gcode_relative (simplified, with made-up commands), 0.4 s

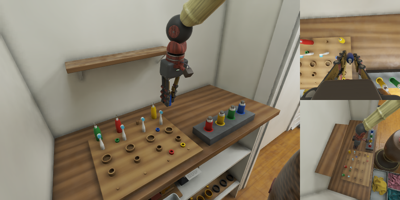R 605 106 135, 21 -3 -98, -19 -98 -1, 24. Base. Camera 220 510 432, 70 -54 -47, -64 -76 -7

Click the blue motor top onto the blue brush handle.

G91 G1 X-60.7 Y-75.5 Z4.2 A0.0 B0.0 C0.0 S0.4
